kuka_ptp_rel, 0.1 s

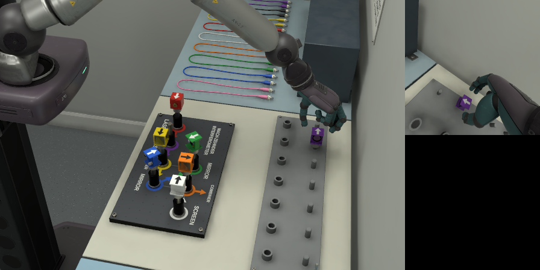R joints -19 63 -11 66 -2 16 19, 744 151 90, 0 0 -100, 100 0 0, 53, tips 15 13 124, 24 81 125, 6 81 126, -10 40 66, -21 39 59. Torso joints 786. Base. Camera 679 -925 915, -16 75 -64, 98 22 0

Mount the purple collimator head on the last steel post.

PTP_REL {A1 0.14, A2 0.46, A3 0.21, A4 -0.21, A5 -0.07, A6 -0.26, A7 -0.22}
GRIP(50.9)
SET_thumb({thumb_x 0.4, thumb_y 2.4, thumb_z 0.0})
SET_index({index_x 0.1, index_y -2.2, index_z -0.3})
SET_middle({middle_x 0.5, middle_y -3.8, middle_z -0.3})
